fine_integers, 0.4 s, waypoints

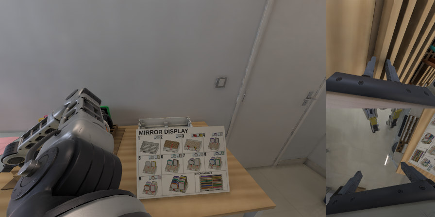R 323 -109 404, 0 0 -100, 0 100 0, 110. L -127 657 67, 16 30 -94, 45 83 34, 28. Base. Head 55 25. Camera 93 76 563, 52 74 -42, 82 -57 0
32335,-10945,40417,5,31414,39,11000,-12719,65663,6713,7398,29189,5142,2800,0,0,0,9611,4361

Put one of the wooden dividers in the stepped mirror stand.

32342,-10972,40410,3,31411,35,11000,-13020,65233,6312,7483,29580,3663,2800,0,1,0,9604,4361
